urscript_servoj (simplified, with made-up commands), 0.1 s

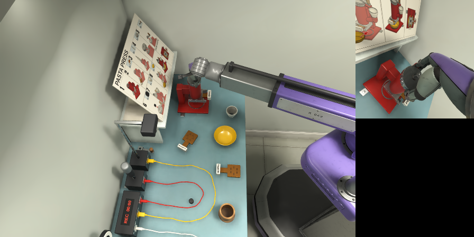R joints -33 89 177 -31 -68 60, 712 337 988, 0 1 -100, 94 -34 -1, 62, tips 14 9 122, 24 87 123, 6 85 123, -8 28 67, -16 31 58. Torso joints 695. Base. Camera -31 706 1992, 50 -16 -85, -48 -87 -12
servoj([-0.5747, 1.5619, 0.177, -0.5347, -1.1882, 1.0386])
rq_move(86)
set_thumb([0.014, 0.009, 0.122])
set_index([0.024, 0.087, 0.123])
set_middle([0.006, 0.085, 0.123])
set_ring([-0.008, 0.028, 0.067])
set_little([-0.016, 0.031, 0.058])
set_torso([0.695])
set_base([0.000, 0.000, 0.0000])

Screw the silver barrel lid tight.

servoj([-0.6160, 1.5615, 0.224, -0.6441, -1.4821, 1.4684])
rq_move(127)
set_thumb([0.017, 0.030, 0.119])
set_index([0.023, 0.079, 0.124])
set_middle([0.006, 0.074, 0.121])
set_ring([-0.008, 0.028, 0.065])
set_base([0.000, 0.000, 0.0001])
